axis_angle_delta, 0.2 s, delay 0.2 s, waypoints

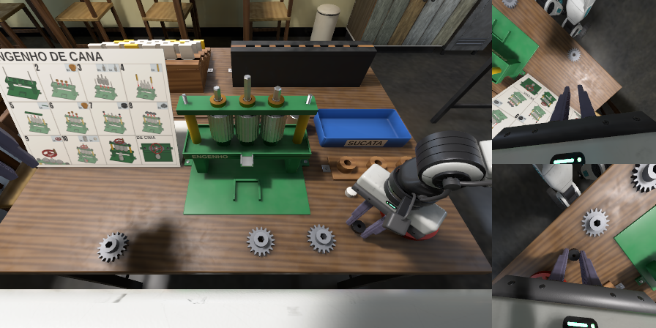R 305 -263 27, 0 0 -100, 76 65 0, 28. L 334 365 233, 0 0 -100, -77 64 0, 20. Base. Head 0 55. Camera 142 0 511, 57 0 -82, 0 -100 0

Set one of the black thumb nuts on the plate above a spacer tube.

right position: 2.5 1.7 8.5; rotation: -0.01 -0.01 1.00 13.6; gripper: 0.0
left position: 0.0 0.0 0.0; rotation: -0.39 -0.76 0.51 0.2
base: 0.0 0.0 0.0
